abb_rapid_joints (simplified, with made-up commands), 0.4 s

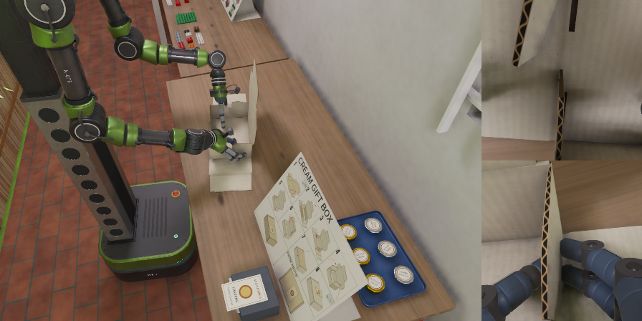R joints -7 -12 79 68 -34 36, 504 -133 25, 72 -5 -69, -9 -100 -2, 0, tips 0 -10 144, 12 6 147, -12 4 145. L joints -5 1 79 41 -81 82, 457 117 26, 4 -1 -100, -9 -100 0, 126, tips 0 75 146, 12 -74 147, -12 -74 146. Torso joints 757. Base. Camera 427 -1092 1052, 5 67 -74, 99 -12 -4
T_ROB_R: MoveAbsJ [-6.6,-12.3,79.5,68.0,-34.5,36.3], v10, fine, tool0;
T_ROB_R: g_MoveTo 0.0;
T_ROB_R: Set_thumb [0.0,-9.9,144.0];
T_ROB_R: Set_index [11.5,5.7,146.7];
T_ROB_R: Set_middle [-11.5,4.3,144.8];
T_ROB_L: MoveAbsJ [-4.9,1.0,79.2,40.8,-81.0,81.9], v10, fine, tool0;
T_ROB_L: g_MoveTo 126.1;
T_ROB_L: Set_thumb [0.0,75.3,145.8];
T_ROB_L: Set_index [11.5,-74.0,146.5];
T_ROB_L: Set_middle [-11.5,-74.2,146.4];
Set_torso [757.1];
Set_base [0.0,0.0,0.0];

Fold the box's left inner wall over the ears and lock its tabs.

T_ROB_R: MoveAbsJ [-6.6,-12.2,77.8,69.9,-34.1,34.1], v30, fine, tool0;
T_ROB_R: Set_thumb [0.0,2.1,138.5];
T_ROB_R: Set_index [11.5,-5.8,140.9];
T_ROB_R: Set_middle [-11.5,-4.6,141.5];
T_ROB_L: MoveAbsJ [-0.8,-3.7,97.5,41.0,-85.2,79.5], v300, fine, tool0;
T_ROB_L: Set_thumb [0.0,75.2,145.8];
T_ROB_L: Set_index [11.5,-73.9,146.6];
T_ROB_L: Set_middle [-11.5,-74.1,146.5];
Set_base [0.1,-0.1,0.0];
